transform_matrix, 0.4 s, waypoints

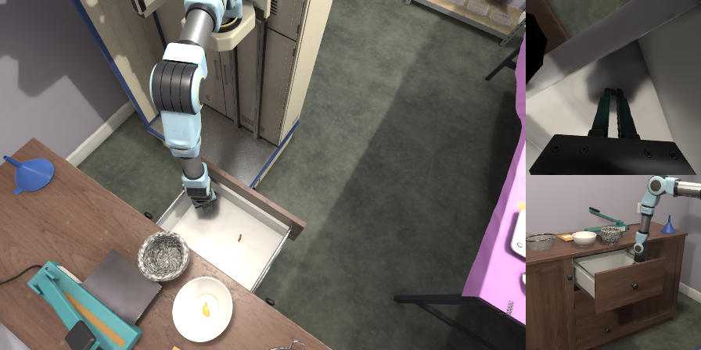R 378 -566 588, -1 0 -100, 53 85 0, 10. Camera 692 -750 1665, -18 36 -92, 84 55 5
matrix: -0.847 0.532 -0.007 0.378 0.532 0.847 0.003 -0.566 0.008 -0.001 -1.000 0.588; gripper: 0.010

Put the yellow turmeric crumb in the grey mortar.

matrix: -0.846 0.533 -0.009 0.381 0.533 0.846 0.000 -0.576 0.008 -0.005 -1.000 0.623; gripper: 0.008
